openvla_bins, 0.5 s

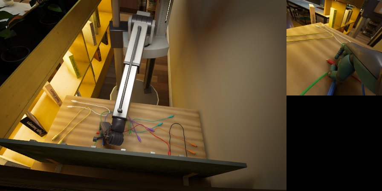R -274 235 902, -50 56 66, -18 -81 55, 8, tips 17 29 104, 18 67 105, 6 36 87, -8 32 78, -19 32 70. Base. Camera 899, 9 -58 -81

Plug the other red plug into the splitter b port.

126 133 135 128 128 128 21 128 128 128 128 128 128 128 128 128 128 128 128 128 128 128 128 128 128
